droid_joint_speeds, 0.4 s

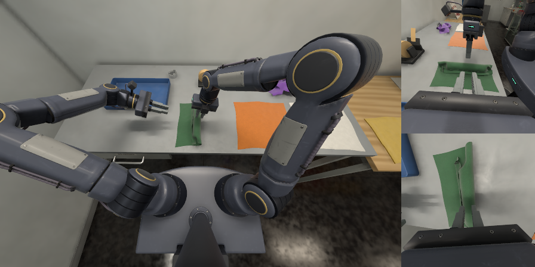R joints -31 34 -6 104 -4 45 29, 418 5 937, 0 24 -97, 0 -97 -24, 16. L joints 56 35 46 106 21 62 64, 417 163 984, 0 -91 -42, -100 1 0, 16. Torso joints 495. Base. Head 0 63. Camera 36 1 1489, 45 0 -89, 0 -100 0

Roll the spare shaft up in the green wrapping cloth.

[-0.31, 0.23, -0.16, -0.17, -0.21, 0.18, 0.33, 0.32, 0.00, 0.00, 0.00, 0.00, 0.00, 0.00, 0.00, 0.86, 0.000, 0.000, 0.000, 0.000, 0.00, 0.00]
